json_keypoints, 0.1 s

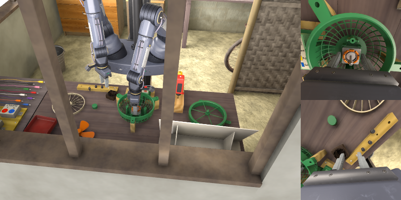R 283 -160 92, 0 0 -100, -70 -71 0, 41. L 433 54 52, 0 0 -100, 100 1 0, 64. Base. Camera 1463 226 1085, -73 -7 -68, -10 99 1
{"right": {"points": [282.7, -159.8, 211.5, 304.1, -138.2, 91.4, 261.0, -181.6, 91.6]}, "left": {"points": [433.3, 53.4, 171.5, 474.9, 53.9, 51.4, 391.0, 53.3, 51.7]}, "base": [0.0, 0.0, 0.000]}

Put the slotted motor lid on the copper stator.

{"right": {"points": [282.6, -159.7, 211.6, 303.9, -138.2, 91.5, 260.9, -181.5, 91.7]}, "left": {"points": [433.1, 53.1, 194.7, 474.8, 53.5, 74.6, 390.9, 53.0, 74.8]}, "base": [0.0, -0.2, 0.000]}
